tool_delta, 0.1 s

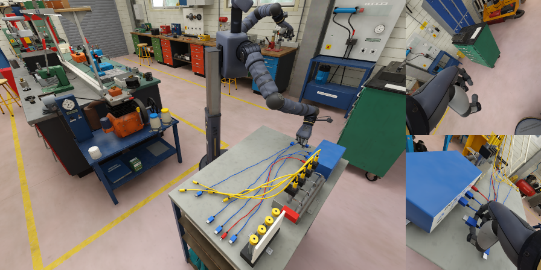R 603 771 901, 4 100 -9, -63 -5 -77, 5, tips 18 34 106, 18 62 108, 6 45 63, -10 42 56, -22 42 51. L 569 261 1444, 0 100 0, -98 0 -19, 13, tips 17 -27 106, 17 -67 107, 6 -43 74, -10 -40 66, -21 -39 60. Base. Camera 807, -3 59 81, 100 4 0

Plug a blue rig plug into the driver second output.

R517503509498500511495t504530477i508467473r500500501l500500500 L500500500500500500501t500500500i500500500m500500500r500500500l500500500 B500500500
